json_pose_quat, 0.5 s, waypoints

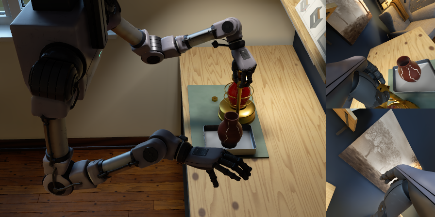R 505 -221 301, 65 -25 -72, 72 -12 69, 96, tips 15 -12 123, 26 105 124, 5 106 125, -16 106 122, -40 102 103. L 550 358 230, 0 0 -100, -57 82 0, 18, tips 19 -31 124, 22 -63 125, 5 -65 125, -12 -42 57, -27 -38 52. Base. Camera 430 -1086 1230, -10 78 -62, 99 11 -2
{"right": {"position": [0.505, -0.221, 0.301], "rotation": [0.324, 0.724, 0.578, 0.188], "gripper": 0.096, "thumb": [0.015, -0.012, 0.123], "index": [0.026, 0.105, 0.124], "middle": [0.005, 0.106, 0.125], "ring": [-0.016, 0.106, 0.122], "little": [-0.040, 0.102, 0.103]}, "left": {"position": [0.550, 0.358, 0.230], "rotation": [0.000, 0.297, -0.955, 0.001], "gripper": 0.018, "thumb": [0.019, -0.031, 0.124], "index": [0.022, -0.063, 0.125], "middle": [0.005, -0.065, 0.125], "ring": [-0.012, -0.042, 0.057], "little": [-0.027, -0.038, 0.052]}, "base": [0.000, 0.000, 0.000]}

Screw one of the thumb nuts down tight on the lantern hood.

{"right": {"rotation": [0.322, 0.725, 0.579, 0.188]}, "left": {"position": [0.551, 0.359, 0.231], "rotation": [-0.001, 0.299, -0.954, 0.002], "gripper": 0.029, "thumb": [0.019, -0.024, 0.124], "index": [0.022, -0.070, 0.125], "middle": [0.005, -0.071, 0.125], "ring": [-0.012, -0.042, 0.058], "little": [-0.027, -0.037, 0.055]}}
